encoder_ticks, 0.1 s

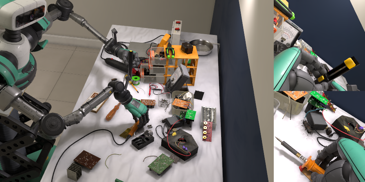R joints 69 13 -59 81 20 -80 66, 646 -2 23, 2 10 -99, 98 -19 0, 14, tips 15 33 124, 20 62 126, 4 61 126, -13 58 122, -27 57 109. L joints 93 83 -102 107 40 26 128, 563 228 182, 18 -98 -2, -98 -18 2, 13, tips 15 -31 124, 24 -58 126, 6 -59 126, -10 -43 56, -22 -42 51. Torso joints 154. Base. Camera 787 -1329 1181, -10 80 -59, 99 15 4
2828,2200,1375,2966,2281,1132,2799,14,15,33,124,20,62,126,4,61,126,-13,58,122,-27,57,109,3102,2991,882,3264,2505,2347,3503,13,15,-31,124,24,-58,126,6,-59,126,-10,-43,56,-22,-42,51,154,0,0,2048

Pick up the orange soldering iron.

2860,2214,1388,3021,2307,1075,2801,0,16,54,117,20,48,121,4,54,123,-12,55,121,-27,57,109,3104,2994,883,3268,2503,2346,3504,0,17,-42,121,22,-51,123,6,-55,124,-10,-42,56,-22,-42,51,154,0,0,2048
